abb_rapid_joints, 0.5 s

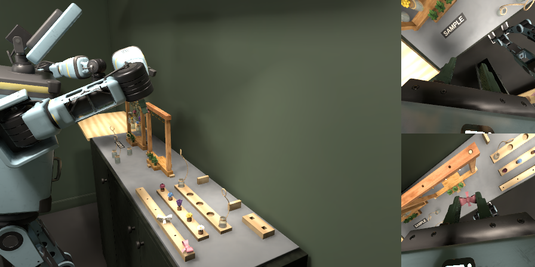R joints 123 20 -87 102 94 -99 -79, 442 -61 304, 29 -10 -95, -35 -94 -1, 31. L joints 135 75 -109 122 -75 97 -3, 348 362 236, -1 -1 -100, -76 -65 2, 51. Torso joints 502. Base. Camera 45 -1235 602, 46 83 -31, 87 -49 1
T_ROB_R: MoveAbsJ [122.7,20.3,-87.4,102.0,94.1,-98.8,-78.5], vmax, fine, tool0;
T_ROB_R: g_MoveTo 31.2;
T_ROB_L: MoveAbsJ [135.2,74.5,-109.4,121.7,-74.6,96.7,-3.1], vmax, fine, tool0;
T_ROB_L: g_MoveTo 50.5;
Set_torso [502.0];
Set_base [0.0,0.0,0.0];

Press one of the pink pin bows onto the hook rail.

T_ROB_R: MoveAbsJ [122.5,-1.4,-86.8,68.9,91.7,-94.9,-104.9], vmax, fine, tool0;
T_ROB_R: g_MoveTo 26.0;
T_ROB_L: MoveAbsJ [135.0,74.5,-109.5,121.7,-74.6,96.6,-3.1], vmax, fine, tool0;
Set_base [-0.2,0.0,0.0];
